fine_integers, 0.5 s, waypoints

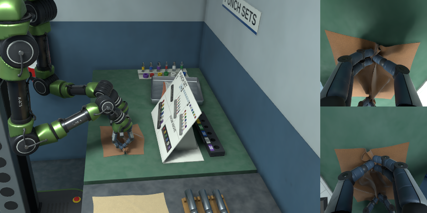R 427 -115 854, 0 0 -100, -100 -2 0, 0, tips 0 -7 143, 12 6 144, -12 6 144. L 422 55 835, 0 0 -100, 100 4 0, 0, tips 0 7 142, 12 -8 144, -12 -8 144. Base. Camera 380 -1304 1798, 15 84 -52, 99 -15 4
42708,-11455,85372,22353,-22005,-24,0,0,-717,14252,1151,600,14428,-1151,582,14426,42228,5472,83510,21784,22620,15,0,0,670,14176,1152,-792,14366,-1151,-755,14358,0,0,0

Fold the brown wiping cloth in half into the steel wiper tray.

42734,-11481,86657,22353,-22003,-23,0,0,866,13420,1151,-686,13827,-1151,-554,13906,42384,5459,85751,21778,22612,20,0,0,-707,13399,1151,340,13886,-1152,330,13894,3,3,1
